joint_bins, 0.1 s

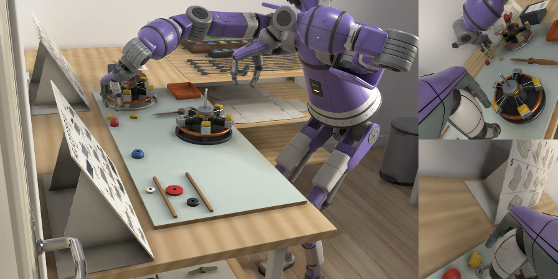R joints 132 19 -119 44 78 -84 102, 703 -295 63, 0 1 -100, 24 -97 -1, 19, tips 15 22 124, 15 69 126, 6 44 74, -10 40 65. L joints 150 52 -95 121 99 -61 22, 462 71 214, 0 0 -100, -64 77 0, 18, tips 15 -25 125, 15 -70 126, 6 -44 74, -10 -40 66. Torso joints 312. Base. Camera 1420 1081 675, -58 -70 -43, -79 62 6

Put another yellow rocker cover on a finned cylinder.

128 128 128 128 128 128 128 49 128 129 128 128 129 128 128 128 129 128 128 128 128 128 128 128 128 128 128 46 128 128 128 128 128 128 128 128 128 128 128 128 128 128 128 128
